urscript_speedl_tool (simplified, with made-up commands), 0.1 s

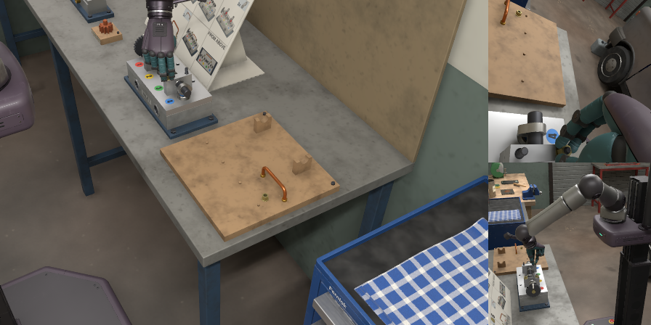R -164 855 1221, 0 100 0, 3 0 -100, 4, tips 15 36 124, 24 53 125, 6 57 125, -10 43 56, -22 42 51. Base. Camera 971, 2 69 73, 100 -3 0

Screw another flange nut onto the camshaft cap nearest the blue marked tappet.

speedl(in_tool([-0.003, 0.001, 0.000, 0.01, 0.05, 0.20]), a=5)
rq_move(255)
set_thumb([-0.010, -0.093, 0.034])
set_index([0.013, 0.023, 0.010])
set_middle([0.002, 0.032, 0.017])
set_ring([0.000, 0.000, 0.000])
set_little([0.000, 0.000, 0.000])
set_base([0.000, 0.000, 0.00])
